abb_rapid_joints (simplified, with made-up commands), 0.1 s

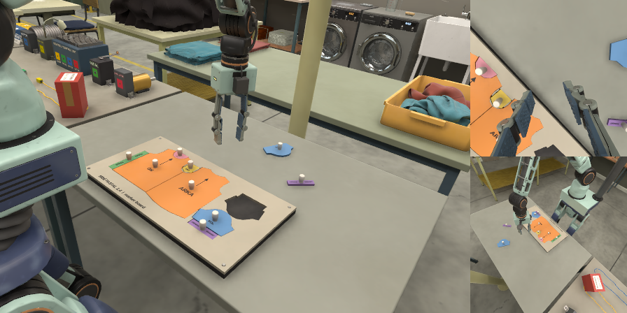R joints 24 45 23 104 -27 37 -50, 514 -52 83, -1 0 -100, 91 -43 -1, 50. Torso joints 388. Base. Camera -113 -548 498, 68 51 -52, 63 -77 7
MoveAbsJ [24.0,45.1,23.0,104.1,-27.2,37.0,-49.6], v10, fine, tool0;
g_MoveTo 50.1;
Set_torso [387.6];
Set_base [0.0,0.0,0.0];

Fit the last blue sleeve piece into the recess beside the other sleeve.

MoveAbsJ [23.6,50.2,22.9,92.6,-26.0,42.7,-49.1], v500, fine, tool0;
Set_torso [386.8];
Set_base [-0.1,0.2,0.0];
